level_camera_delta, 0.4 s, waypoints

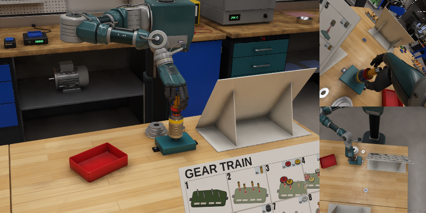R 65 545 1241, 0 100 -1, 50 -1 -87, 54, tips 15 13 124, 24 81 125, 6 82 125, -10 40 66, -22 39 59. Base. Camera 1583, 1 41 91, 100 -1 0

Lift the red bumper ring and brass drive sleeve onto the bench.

R500513500500500500501t500499500i500500500m500500500r500500500l500500500 B500500500
